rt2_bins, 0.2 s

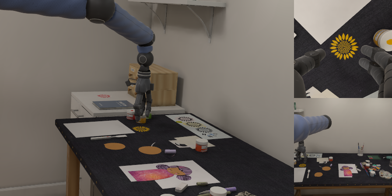R 919 -141 833, 0 1 -100, 65 76 1, 75, tips 0 -50 177, 15 48 178, -15 48 178. Camera 180 -1885 1335, 39 89 -22, 92 -39 7

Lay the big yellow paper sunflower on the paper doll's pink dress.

0 132 129 111 128 128 128 128 128 128 128 128 128 128 128 128 128
